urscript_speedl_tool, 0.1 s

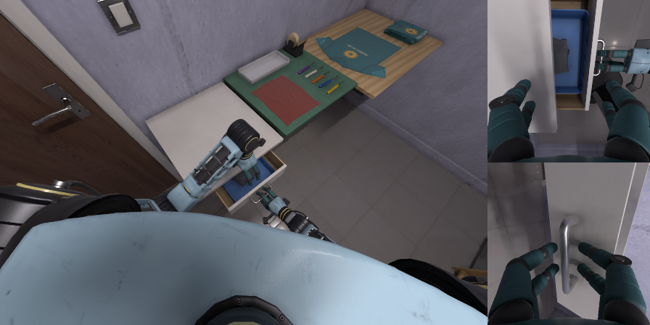R 88 757 203, -54 50 68, -31 -87 39, 29, tips 19 -24 131, 19 21 130, -19 21 131, -19 -23 131. L 0 577 255, 1 100 1, 62 0 -78, 108, tips 18 62 131, 19 -62 131, -19 -61 131, -19 62 131. Base. Camera 799, 0 90 44, 100 0 0

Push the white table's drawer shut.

speedl(in_tool([0.000, 0.091, 0.159, 0.00, 0.00, 0.00]), a=5) # right
rq_move(181) # right
set_thumb([0.000, 0.000, 0.000]) # right
set_index([0.000, 0.018, 0.001]) # right
set_middle([0.000, 0.000, 0.000]) # right
set_ring([0.000, 0.000, 0.000]) # right
speedl(in_tool([-0.106, -0.140, -0.012, 0.00, 0.00, 0.00]), a=5) # left
rq_move(10) # left
set_thumb([0.000, 0.000, 0.000]) # left
set_index([0.000, 0.000, 0.000]) # left
set_middle([0.000, 0.000, 0.000]) # left
set_ring([0.000, 0.000, 0.000]) # left
set_base([0.000, 0.000, 0.00])
